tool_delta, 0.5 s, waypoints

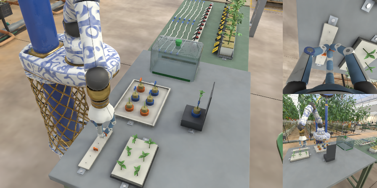R -125 666 558, -1 100 0, 84 0 -54, 3, tips 0 -10 146, 8 4 147, -9 5 146. Base. Camera 719, 2 65 76, 100 -3 0

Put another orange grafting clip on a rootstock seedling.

R595521467500500569497t500504498i494497496m507496496 B500500500
